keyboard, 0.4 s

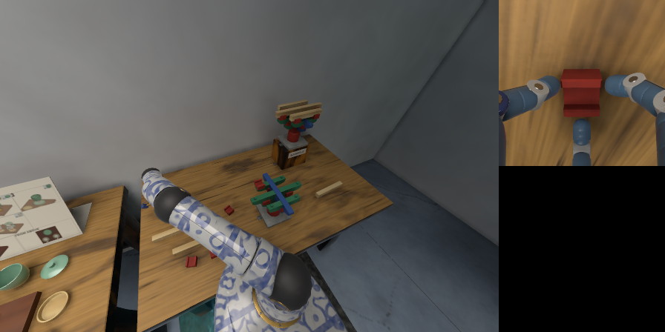R -405 771 463, 0 100 1, -19 -1 98, 47, tips 0 -31 147, 28 16 147, -27 16 147. Base. Head -24 45. Camera 803, 0 70 71, 100 0 0

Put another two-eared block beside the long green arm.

> f12 w1 x25 thumb 0 4 -2 index -7 -4 -3 middle 6 -3 -3
